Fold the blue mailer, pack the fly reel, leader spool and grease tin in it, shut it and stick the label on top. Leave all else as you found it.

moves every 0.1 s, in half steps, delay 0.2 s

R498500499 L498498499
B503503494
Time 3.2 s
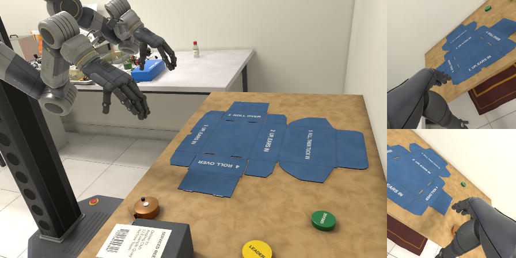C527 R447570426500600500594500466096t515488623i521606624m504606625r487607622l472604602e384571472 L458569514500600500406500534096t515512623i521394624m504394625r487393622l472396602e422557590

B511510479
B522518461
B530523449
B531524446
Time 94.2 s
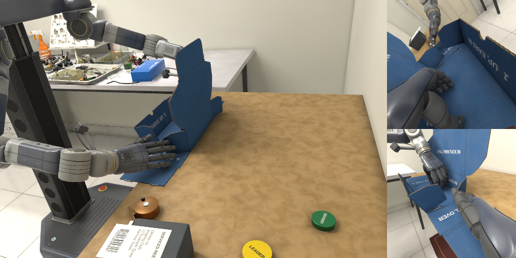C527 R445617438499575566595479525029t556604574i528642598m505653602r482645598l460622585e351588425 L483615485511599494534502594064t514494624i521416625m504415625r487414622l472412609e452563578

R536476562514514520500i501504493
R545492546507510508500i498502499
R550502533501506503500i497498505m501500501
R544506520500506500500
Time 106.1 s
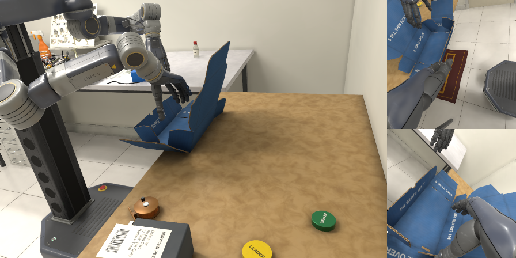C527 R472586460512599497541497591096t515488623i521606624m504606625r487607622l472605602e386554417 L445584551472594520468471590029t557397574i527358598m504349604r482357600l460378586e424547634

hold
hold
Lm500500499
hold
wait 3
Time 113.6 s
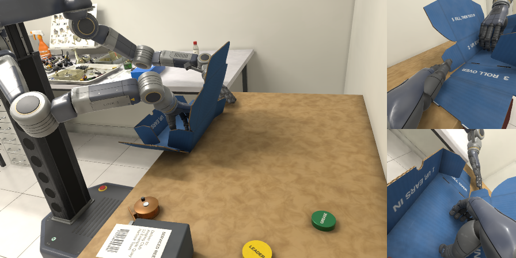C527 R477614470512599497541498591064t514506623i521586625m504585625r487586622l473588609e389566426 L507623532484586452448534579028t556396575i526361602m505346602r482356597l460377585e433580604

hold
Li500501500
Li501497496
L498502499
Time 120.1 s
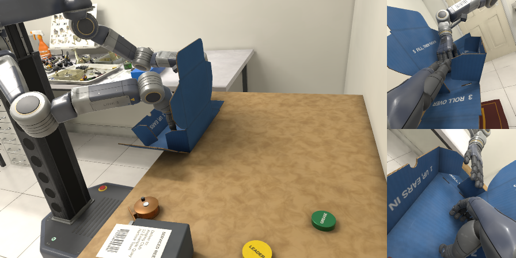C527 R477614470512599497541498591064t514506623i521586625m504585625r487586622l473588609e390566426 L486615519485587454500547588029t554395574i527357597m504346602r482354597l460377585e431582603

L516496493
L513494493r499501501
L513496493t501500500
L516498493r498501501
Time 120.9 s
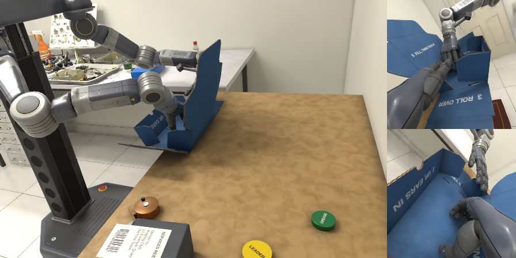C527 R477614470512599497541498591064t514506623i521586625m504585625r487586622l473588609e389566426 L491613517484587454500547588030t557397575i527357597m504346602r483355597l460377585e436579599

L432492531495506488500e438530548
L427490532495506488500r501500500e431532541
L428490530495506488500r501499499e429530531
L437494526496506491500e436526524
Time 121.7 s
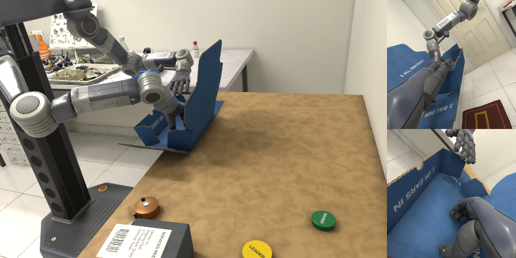C527 R477614470512599497541498591064t513506623i521586625m504585625r487586622l473588609e390566426 L470611527493587450512550586030t556396574i527357597m504346602r482355597l460377585e415589611

L522510489
L522508489m500501501
L521506491
L519504490
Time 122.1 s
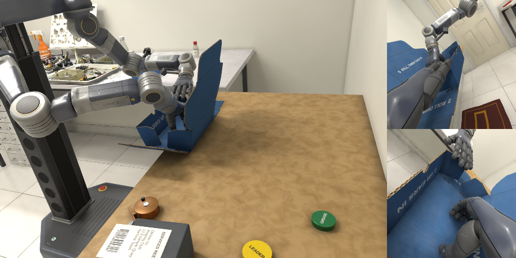C527 R477614470512599497541498591064t514506623i521586625m504585625r487586622l473588609e390566426 L473615525493587450512550586030t556396574i527357597m504345601r482355597l460377585e417589609

L519506490i500501501m500501501
L518506492
hold
L504502498i499501502
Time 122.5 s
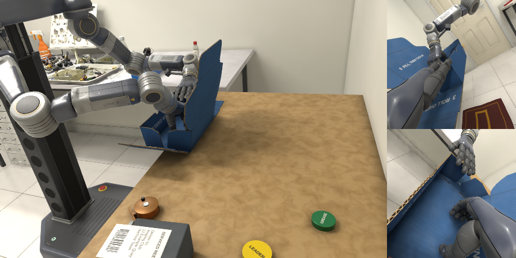C527 R477614470512599497541498591064t514506623i521586625m504585625r487586622l473588609e390566426 L478616523492587451512550586030t556396574i527357596m504347602r482355597l460377585e421587607

hold
hold
hold
L498502499
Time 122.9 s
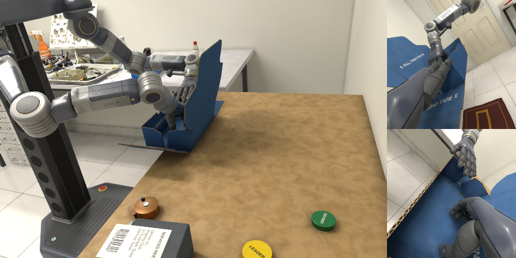C527 R477614470512599497541498591064t514506623i521586625m504585625r487586622l473588609e390566426 L479617523493587450512550586030t556396574i527356596m504347602r482355597l460377585e423587606

L495500502
L489498503
L486498504e489500512
L485498506i500502502
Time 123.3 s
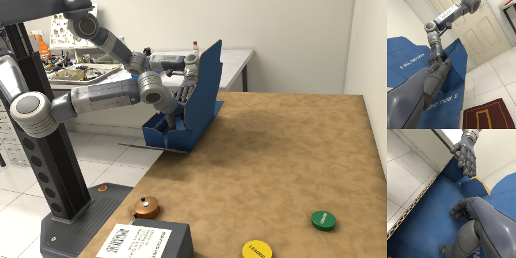C527 R477614470512599497541498591064t514506623i521586625m504585625r487586622l473588609e390566426 L479616523493586450512550586030t556396574i527356596m504347602r482355597l460377585e422587606

L486498504
L486498504
L484498505
L484496505i501501501
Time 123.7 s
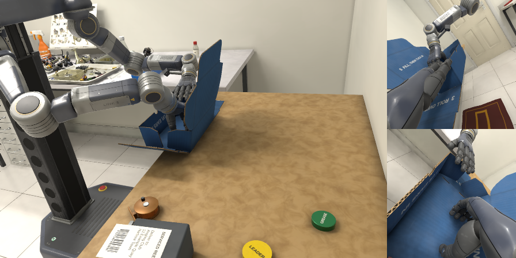C527 R477614470512599497541498591064t514506623i521586625m504585625r487586622l473588609e390566426 L476616524493587450512550586029t556396574i526357597m504347602r482355597l460377585e419588608

L490490501
L497486501i501499499
L500490500
Li500499499
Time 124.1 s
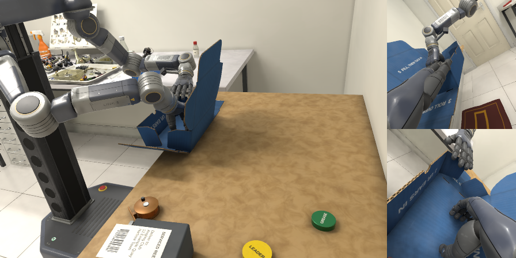C527 R477614470512599497541498591064t514506623i521586625m504585625r487586622l473588609e390566426 L472614526493587451512550586029t556396574i527358598m504347602r482355597l460377585e417589609

hold
hold
L512490532
L522482567500498500500e500482525
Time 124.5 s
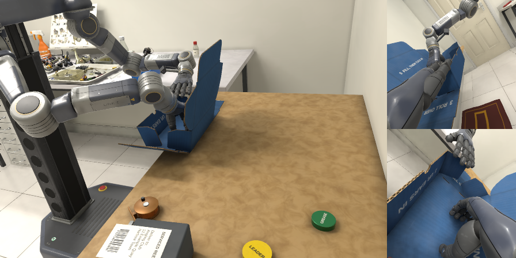C527 R477614470512599497541498591064t514506623i521586625m504585625r487586622l473588609e390566426 L472613526493587451512550586029t556396574i527357597m504347602r482355597l460377585e417588610

L523484584503490502500e488482533
L514496588509482505500e470492533
L496510597513466510500e432508535
L475522601518454513500e400518531
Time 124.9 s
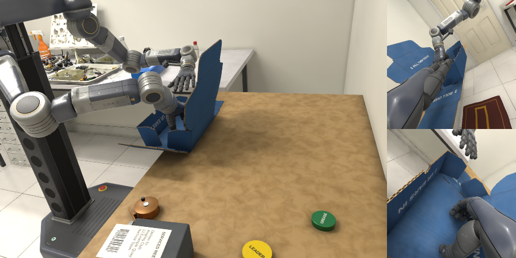C527 R477614470512599497541498591064t514506623i521586625m504585625r487586622l473588609e390566426 L477610540494587452507549587029t556396574i527357597m504347602r482355597l460377585e416586614

L457536579518456513500e390526511
L451548550513466510500e400530490
L456568528508480507500e422532475
L466586515503494502500e449528469
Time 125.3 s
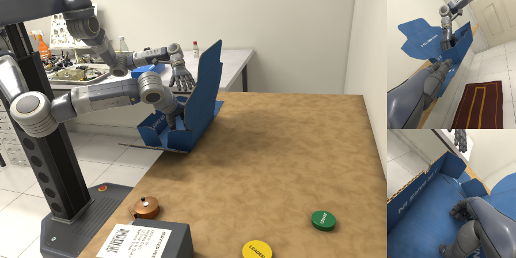C527 R477614470512599497541498591064t514506623i521586625m504585625r487586622l473588609e390566426 L470617560500592461476538590029t556396574i527357597m504347602r482355597l460377585e397589619

L486590504e481520473
L504578498e505512482
L509548496
hold
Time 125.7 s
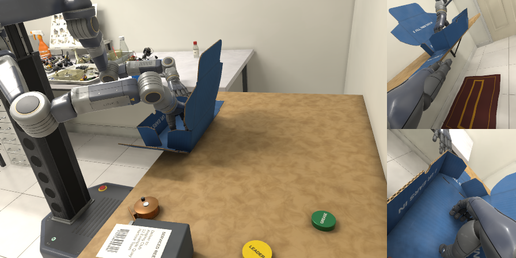C527 R477614470512599497541498591064t514506623i521586625m504585625r487586622l473588609e390566426 L465634563501593463471536589029t556396574i527357597m504347602r482355597l460377585e385595613

L501500498
hold
hold
hold
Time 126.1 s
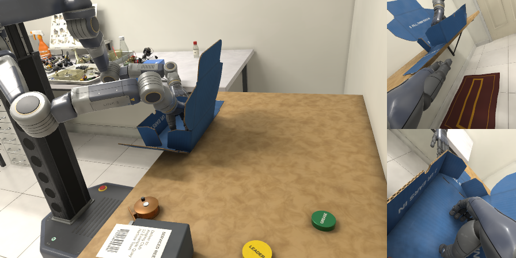C527 R477614470512599497541498591064t514506623i521586625m504585625r487586622l473588609e390566426 L466638562501593463471535589029t556396574i527357597m504347602r482355597l460377585e386596612

hold
L501498498
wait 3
L530502487
L554494478
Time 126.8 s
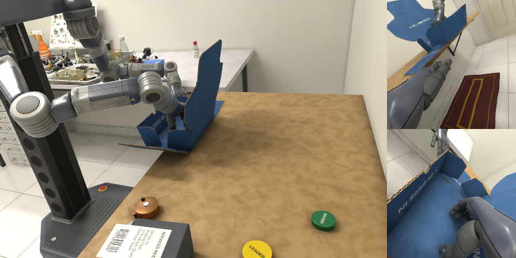C527 R477614470512599497541498591064t514506623i521586625m504585625r487586622l473588609e390566426 L466638562501593463471535589029t556396574i527357597m504347602r482355597l460377585e386596612

L542456482
L517414494501502498500e523474529
L504400493505508496500e523468536
L502406485507514492500m500499499e532466532
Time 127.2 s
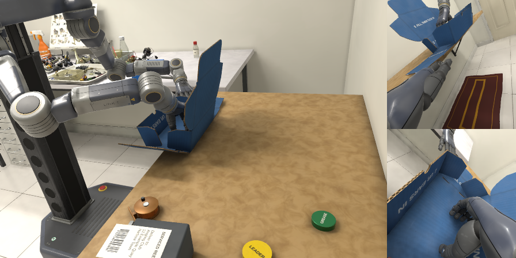C527 R477614470512599497541498591064t514506623i521586625m504585625r487586622l473588609e390566426 L474632559501593463471535589029t556396574i527357597m504347603r482355597l460377585e394594614

L504412472508518491500e543466526
L505418464509520489500e550464521
L500428452509520489500m501497497e552466513
L494436441508518491500e552470506
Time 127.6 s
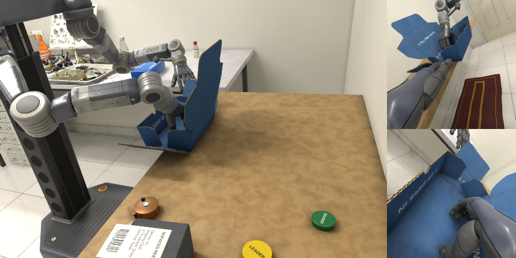C527 R477614470512599497541498591064t514506623i521586625m504585625r487586622l473588609e390566426 L475611556502595469483531594029t556396574i527357597m504348604r482355597l460377585e401587621

L487450433505518491500m501497496e549476498
L486464432505516491500m501497496
L488480445
L488492464m501499498
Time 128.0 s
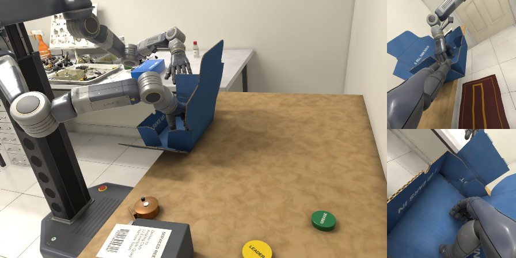C527 R477614470512599497541498591064t514506623i521586625m504585625r487586622l473588609e390566426 L473599543505596474499526596030t556396574i527357597m504347602r482355597l460377585e412580623

L492498482
L497502494m501500500
L502512501
L503524506
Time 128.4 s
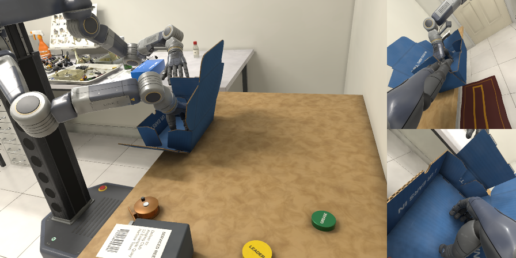C527 R477614470512599497541498591064t514506623i521586625m504585625r487586622l473588609e390566426 L471597537506597474501526597030t556396574i527357597m504346600r482355597l460377585e416579621

L506528515m500501501
L511526522m500501502
L515520534m500501502
L519514548m500502502e490492513
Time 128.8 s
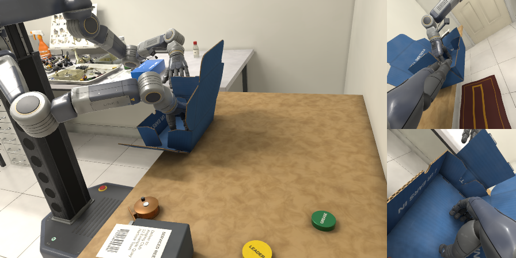C527 R477614470512599497541498591064t514506623i521586625m504585625r487586622l473588609e390566426 L472602539506596474501526597030t556396574i527357597m505345600r482355597l460377585e414581621

L520506562m500503503
L519500573
L518498577m500499499
L519500575m500498498e495484518
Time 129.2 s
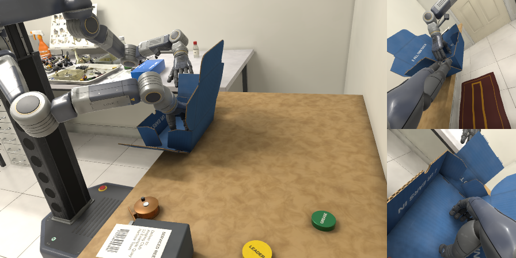C527 R477614470512599497541498591064t514506623i521586625m504585625r487586622l473588609e390566426 L476604551506596474501526597029t556396574i527357597m504348604r482355597l460377585e412580623

L518498561e502480517
L517494544
L511496522
hold
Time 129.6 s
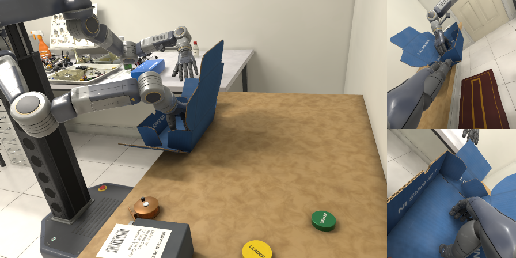C527 R477614470512599497541498591064t514506623i521586625m504585625r487586622l473588609e390566426 L480604566506596474501526597030t556396574i527357597m504346602r482355597l460377585e410577626

hold
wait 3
L499500497
hold
hold
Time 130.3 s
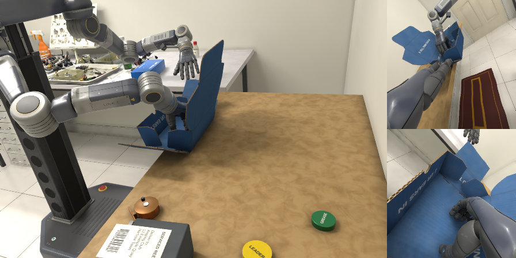C527 R477614470512599497541498591064t514506623i521586625m504585625r487586622l473588609e390566426 L481603568506596474501526597030t556396574i527357597m504346602r482355597l460377585e411576627

L518496492475498500500
L537492484450496499500
L547490483438494500500
L548490481436494499500
L547492478438494500500e530522455
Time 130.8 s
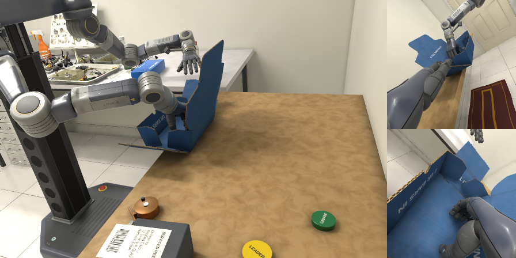C527 R477614470512599497541498591064t514506623i521586625m504585625r487586622l473588609e390566426 L486602565507587452499548588030t556396574i527357597m504346602r482355597l460377585e412580623

L541494480445494499500e533512459
L525498489466496499500e521506475
L507500495e508504491
hold
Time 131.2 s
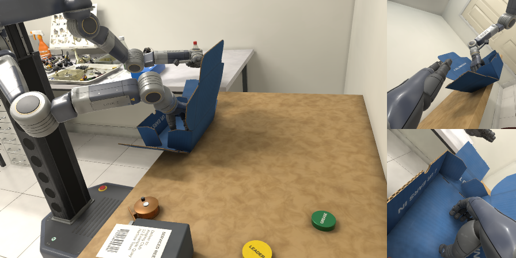C527 R477614470512599497541498591064t514506623i521586625m504585625r487586622l473588609e390566426 L495599560509562422497579562030t556396574i527357597m504346602r482355597l460377585e418585613

hold
Ll500499498
Lt510508504i499504505m500503502r500501501
Lt523532520i497511512m500513511r501506506l501500500
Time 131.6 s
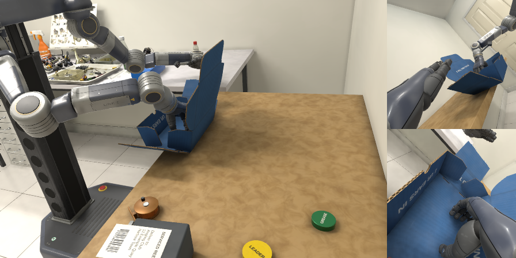C527 R477614470512599497541498591064t514506623i521586625m504585625r487586622l473588609e390566426 L496599560510557419496582557030t556396574i527357597m504346602r482355597l460377585e419585612

Lt514562538i495526521m500528518r502514512l503503504
Lt480585545i496528519m499534518r504527519l507510511
Lt441586530i497519512m499527511r504527517l510517516
Lt449552513i499513506m500518505r503521511l508513512
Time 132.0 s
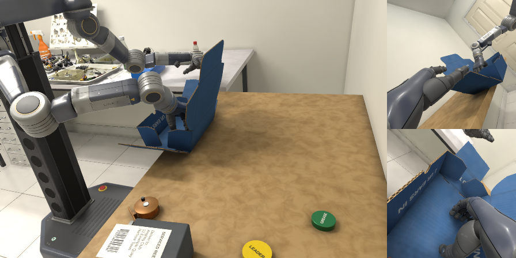C527 R477614470512599497541498591064t514506623i521586625m504585625r487586622l473588609e390566426 L496599560510558419496582558053t576439603i523375614m504368617r484365607l462378587e419585612

Lt467529499i499508504m500511502r501512505l504507506
Lt488511497l502504503
Lt494506498i500502501
hold
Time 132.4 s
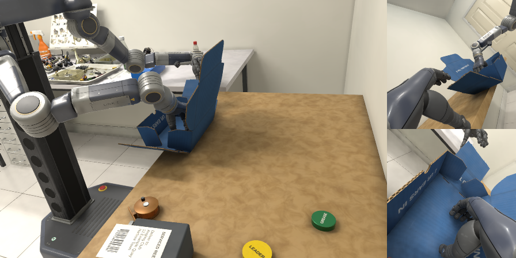C527 R477614470512599497541498591064t514506623i521586625m504585625r487586622l473588609e390566426 L496599560510558419496582558096t521506625i521392623m504391625r487391621l471393600e419585612

hold
L499510486t499498501i500502501m500502500r500502500l500502501
L497520473t500490501i500510501m500510500r500511500l500508504
L495524468t500489501i500511501m500512500r500512500l500508504
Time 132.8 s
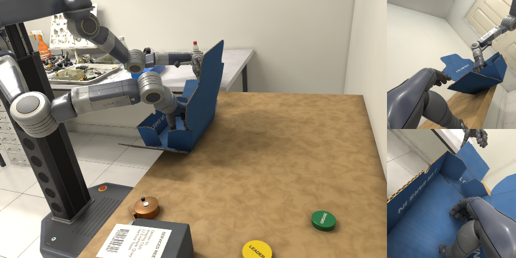C527 R477614470512599497541498591064t514506623i521586625m504585625r487586622l473588609e390566426 L496599560510558419496582558096t515512623i521394624m504394625r487393622l472395602e419585612

L496524466t500486500i500512500m500512500r500511500l500506503
L497520461t500492500l500505502
L498516460t500491501m500503500r500507500l500507503
L498512462t500496500i500503500m500503500r500502500
